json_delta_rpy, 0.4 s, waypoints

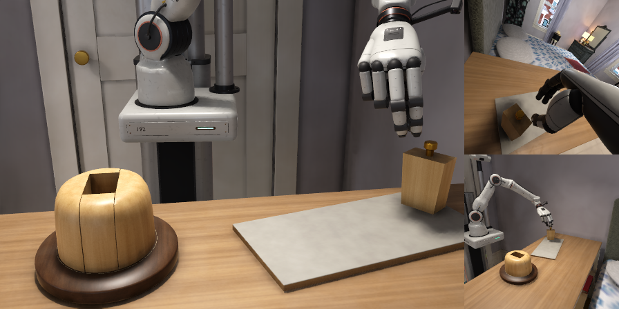R 504 495 183, 17 11 -98, 91 -40 11, 39, tips 21 36 177, 34 96 178, 9 96 178, -14 57 94, -30 56 85. Camera 1398 149 449, -94 2 -34, 2 100 -1

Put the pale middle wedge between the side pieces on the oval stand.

{"arm": {"position": {"x": -10.4, "y": 45.4, "z": -1.0}, "rotation": {"roll": -0.6, "pitch": 1.0, "yaw": 4.3}, "thumb": {"thumb_x": 0.1, "thumb_y": 0.4, "thumb_z": 0.4}, "middle": {"middle_x": 0.0, "middle_y": 0.2, "middle_z": 0.1}, "ring": {"ring_x": -0.1, "ring_y": -0.2, "ring_z": 0.5}, "little": {"little_x": 0.1, "little_y": -0.2, "little_z": 0.6}}}
